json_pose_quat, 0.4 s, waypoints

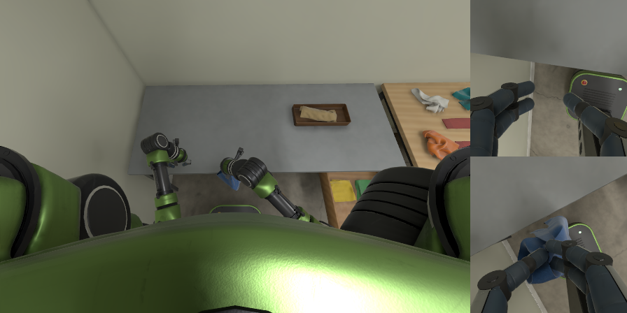R 308 14 1064, 20 1 -98, -36 -93 -8, 0, tips 0 -9 145, 12 5 146, -12 6 145. L 364 285 982, 0 24 -97, 2 -97 -24, 34, tips 0 26 146, 12 -25 146, -12 -25 147. Base. Head 0 69. Camera 87 0 1802, 36 0 -93, 0 -100 0
{"right": {"position": [0.308, 0.014, 1.064], "rotation": [0.022, -0.977, 0.186, -0.101], "gripper": 0.000, "thumb": [0.000, -0.009, 0.145], "index": [0.012, 0.005, 0.146], "middle": [-0.012, 0.006, 0.145]}, "left": {"position": [0.364, 0.285, 0.982], "rotation": [0.119, -0.993, -0.011, 0.001], "gripper": 0.034, "thumb": [0.000, 0.026, 0.146], "index": [0.012, -0.025, 0.146], "middle": [-0.012, -0.025, 0.147]}, "base": [0.000, 0.000, 0.000], "head": [0.000, 1.200]}

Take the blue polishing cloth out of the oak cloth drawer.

{"right": {"position": [0.321, -0.037, 0.904], "rotation": [0.019, -0.975, 0.209, -0.079], "thumb": [0.000, -0.003, 0.142], "index": [0.012, 0.001, 0.144], "middle": [-0.012, 0.003, 0.144]}, "left": {"index": [0.012, -0.026, 0.147]}, "head": [0.002, 1.200]}
